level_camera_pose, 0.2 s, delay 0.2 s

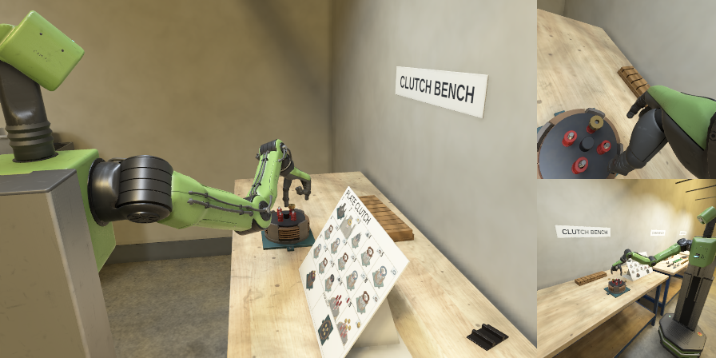R 76 497 1248, 0 100 1, 82 0 57, 50, tips 15 2 125, 16 91 125, 7 43 75, -10 40 66. Base. Camera 646, -2 32 95, 100 5 0
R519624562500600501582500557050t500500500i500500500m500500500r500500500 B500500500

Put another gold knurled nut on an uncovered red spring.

R523629543500600499595500531026t500518500i500487500
